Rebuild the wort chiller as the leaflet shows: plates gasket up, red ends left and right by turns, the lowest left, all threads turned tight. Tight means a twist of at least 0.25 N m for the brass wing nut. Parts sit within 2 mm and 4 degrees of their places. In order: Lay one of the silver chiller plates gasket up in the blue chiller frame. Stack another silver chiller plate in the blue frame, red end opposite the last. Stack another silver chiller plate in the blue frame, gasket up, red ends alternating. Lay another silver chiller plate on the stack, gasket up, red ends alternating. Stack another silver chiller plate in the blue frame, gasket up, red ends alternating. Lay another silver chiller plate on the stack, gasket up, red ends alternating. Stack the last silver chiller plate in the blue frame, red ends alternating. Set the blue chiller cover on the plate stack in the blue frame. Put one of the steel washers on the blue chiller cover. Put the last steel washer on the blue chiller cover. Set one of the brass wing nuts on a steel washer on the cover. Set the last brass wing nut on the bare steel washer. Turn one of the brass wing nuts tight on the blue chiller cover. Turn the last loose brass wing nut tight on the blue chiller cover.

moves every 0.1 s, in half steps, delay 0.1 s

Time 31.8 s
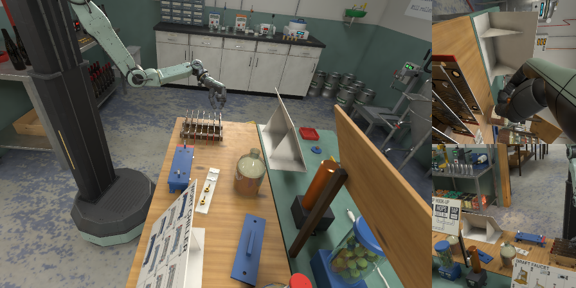C538 R515650523505563423600490498003t520540649i521572650m508552589r487548580e406614525

R522556486499500510500
R517544489501500509500
R510528494501500506500
R505512497
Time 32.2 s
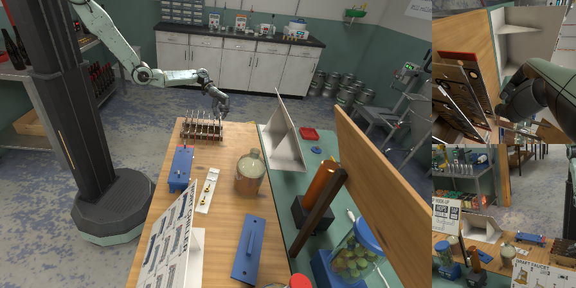C538 R520663520498563422600499497004t519539649i521572650m508552590r486548580e414610526

hold
R500498500500498500500
hold
hold
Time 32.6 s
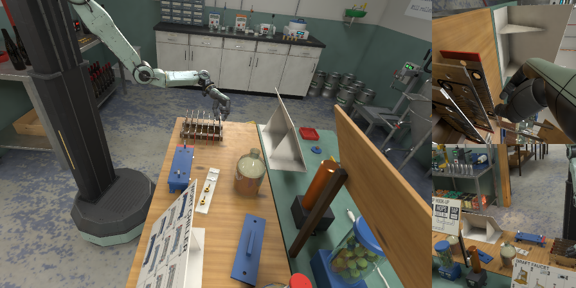C538 R520664520498563422600500498004t519539649i521572650m508552590r486548580e414610526

R497506502
R494512501
R491518501
R491522501
